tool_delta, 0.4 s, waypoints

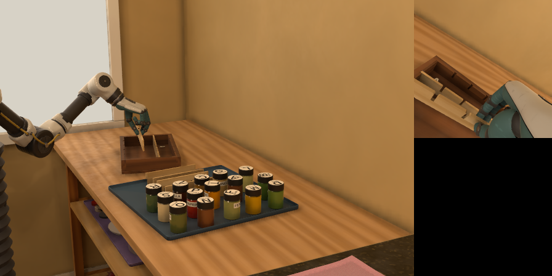R -252 528 2041, 13 99 2, 98 -13 15, 1, tips 14 38 124, 19 53 125, 4 55 125, -10 40 66, -21 39 60. Base. Camera 637, 0 26 96, 100 1 0

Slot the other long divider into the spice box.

R501499506501501499499t502510497i501495498m501497499r499500500l500500500 B500500500
